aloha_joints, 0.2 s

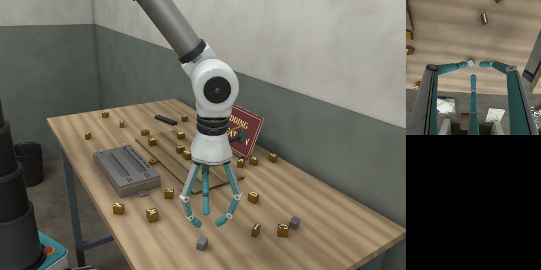R joints 39 111 -102 82 130 -38 89, 20 -821 83, 0 0 -100, -77 -63 0, 34, tips 0 -23 199, 20 12 200, -20 12 200. Torso joints 534. Base. Camera -489 -1112 529, 78 48 -40, 53 -85 3
[0.689, 1.943, -1.777, 1.424, 2.269, -0.665, 1.550, 0.19, 0.000, -0.023, 0.199, 0.020, 0.012, 0.200, -0.020, 0.012, 0.200, 0.534, 0.000, 0.000, 0.000]

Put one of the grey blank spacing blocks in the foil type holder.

[0.712, 1.859, -1.853, 1.360, 2.305, -0.617, 1.528, 0.20, 0.000, -0.023, 0.200, 0.020, 0.012, 0.200, -0.020, 0.012, 0.200, 0.534, 0.000, 0.000, 0.000]
